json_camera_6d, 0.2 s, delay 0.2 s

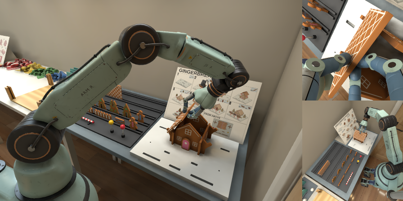R 159 53 751, -51 58 64, 70 71 -9, 7, tips 0 -11 147, 8 9 143, -7 9 143. Base. Camera 573, 1 -87 -49
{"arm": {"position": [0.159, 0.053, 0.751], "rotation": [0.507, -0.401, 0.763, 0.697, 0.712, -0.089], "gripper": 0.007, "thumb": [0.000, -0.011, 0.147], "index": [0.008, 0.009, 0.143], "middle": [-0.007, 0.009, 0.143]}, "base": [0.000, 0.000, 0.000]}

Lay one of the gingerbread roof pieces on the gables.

{"arm": {"position": [0.172, 0.070, 0.751], "rotation": [0.507, -0.400, 0.763, 0.697, 0.712, -0.090], "gripper": 0.047, "thumb": [0.000, -0.031, 0.146], "index": [0.029, 0.017, 0.146], "middle": [-0.028, 0.017, 0.146]}, "base": [0.000, 0.000, 0.000]}
